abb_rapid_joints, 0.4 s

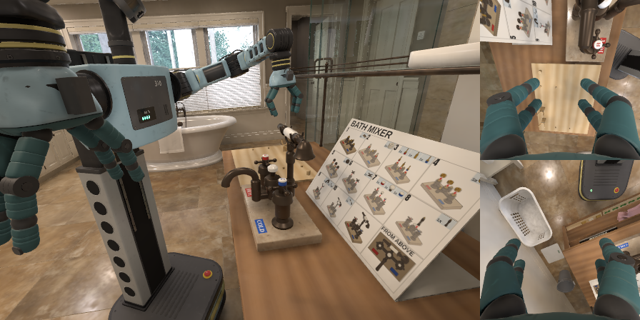R joints -36 85 63 116 -82 115 113, 344 -429 304, 0 0 -100, 0 100 0, 112, tips 19 -66 131, 19 66 131, -19 66 131, -19 -66 131. L joints 110 45 -95 95 101 -96 73, 504 203 298, 8 1 -100, -91 -40 -8, 59, tips 19 37 131, 19 -38 131, -19 -37 131, -19 38 131. Torso joints 650. Base. Camera 586 -577 416, -30 89 -36, 95 29 -7
T_ROB_R: MoveAbsJ [-36.3,84.8,62.8,115.6,-81.8,115.4,113.4], vmax, fine, tool0;
T_ROB_R: g_MoveTo 111.7;
T_ROB_R: Set_thumb [18.6,-65.8,131.2];
T_ROB_R: Set_index [18.6,65.7,131.2];
T_ROB_R: Set_middle [-18.6,65.7,131.2];
T_ROB_R: Set_ring [-18.6,-65.7,131.2];
T_ROB_L: MoveAbsJ [110.0,45.5,-94.9,94.9,100.8,-95.8,73.2], vmax, fine, tool0;
T_ROB_L: g_MoveTo 58.8;
T_ROB_L: Set_thumb [18.8,37.4,130.8];
T_ROB_L: Set_index [18.6,-37.6,131.1];
T_ROB_L: Set_middle [-18.6,-37.4,131.4];
T_ROB_L: Set_ring [-18.6,37.7,131.4];
Set_torso [650.0];
Set_base [0.0,0.0,0.0];

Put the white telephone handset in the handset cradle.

T_ROB_R: MoveAbsJ [-36.3,84.9,62.8,115.7,-81.9,115.4,113.5], vmax, fine, tool0;
T_ROB_L: MoveAbsJ [109.8,48.4,-94.9,96.1,100.3,-96.5,71.5], vmax, fine, tool0;
T_ROB_L: g_MoveTo 59.4;
T_ROB_L: Set_thumb [18.8,37.7,130.8];
T_ROB_L: Set_index [18.6,-38.0,131.1];
T_ROB_L: Set_middle [-18.6,-37.8,131.5];
T_ROB_L: Set_ring [-18.6,38.1,131.4];
Set_base [-0.1,-0.1,0.0];
